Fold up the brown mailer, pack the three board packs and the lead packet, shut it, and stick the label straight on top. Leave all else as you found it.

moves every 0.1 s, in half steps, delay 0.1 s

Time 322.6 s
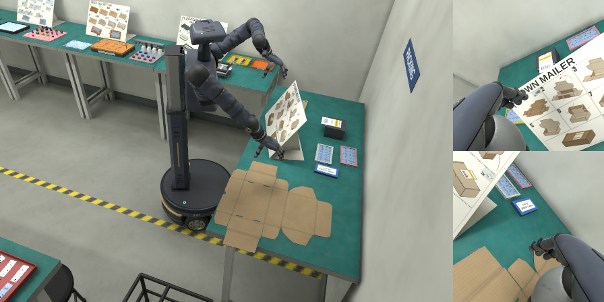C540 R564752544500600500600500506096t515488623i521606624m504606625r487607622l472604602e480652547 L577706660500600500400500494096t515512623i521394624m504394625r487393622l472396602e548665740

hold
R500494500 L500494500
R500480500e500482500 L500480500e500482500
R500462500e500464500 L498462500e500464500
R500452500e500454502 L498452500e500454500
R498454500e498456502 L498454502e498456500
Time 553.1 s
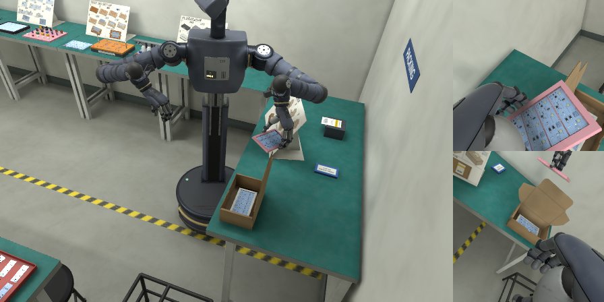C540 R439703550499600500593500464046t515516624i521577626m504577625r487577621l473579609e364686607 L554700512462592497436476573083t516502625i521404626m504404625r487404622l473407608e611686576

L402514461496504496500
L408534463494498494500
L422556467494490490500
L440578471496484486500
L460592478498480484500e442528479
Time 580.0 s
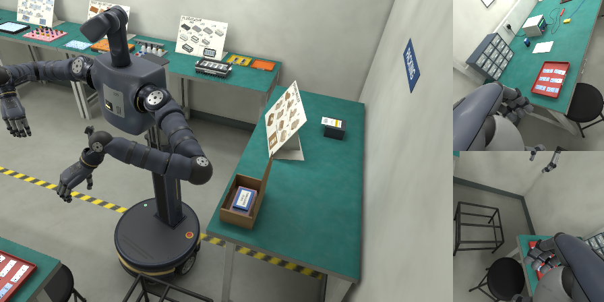C540 R307703514500600500554500416046t515516624i521577626m504577625r487577621l473579609e281685605 L388705437495600508587501549049t515486624i521421626m504421625r487420622l473418609e489681442

B500500518
B501500524
B501500529
R500500498 B501500535
L502498502500498500500 B501500541
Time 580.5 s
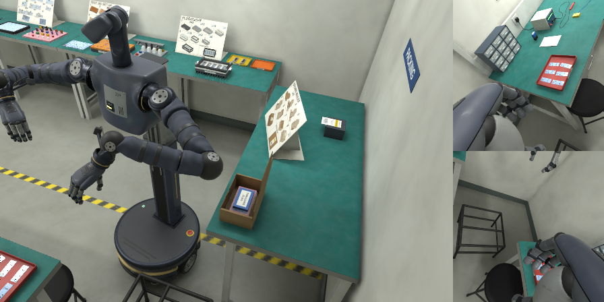C540 R312704504500600500562500421046t515516624i521577626m504577625r487577621l473579609e277685592 L399705435494600507582501557049t515486624i521421626m504421625r487420622l473418609e499681449

B501500546
L502500500 B501500551
R502500498 B501500556
B501500560
B502500564
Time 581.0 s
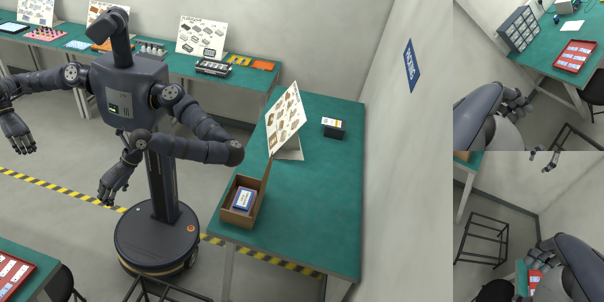C540 R325703484500600500576500435046t515516624i521577626m504577625r487577621l473579609e273685563 L424705434493600506568501573049t515486624i521421626m504421625r487420622l473418609e519681468

B502500569
L502500500 B502500573
B502500575
B502500577
B502501580
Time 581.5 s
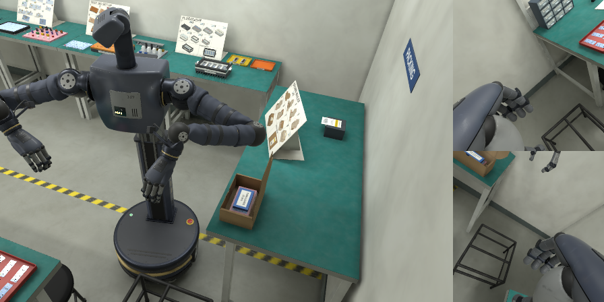C540 R345703464500600500590500456046t515516624i521577626m504577625r487577621l473579609e275685532 L454705440491600504548501588049t515486624i521421626m504421625r487420622l473418609e536681493

B502501582
B502501584
R502500500 B502501585
B502501585
B502501585
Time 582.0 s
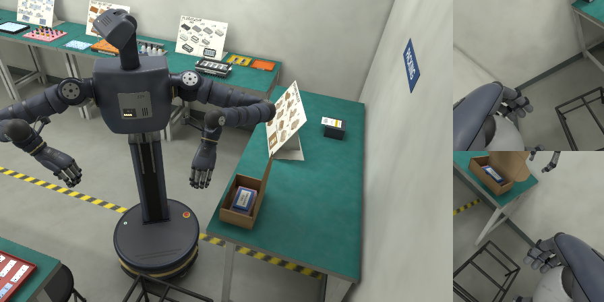C540 R382704446500600500599500489046t515516624i521577626m504577625r487577621l473579609e294686482 L492705460490600501515501599049t515486624i521421626m504421625r487420622l473418609e551681542

B502501585
B502501584
B502501583
B502501581
B501501579
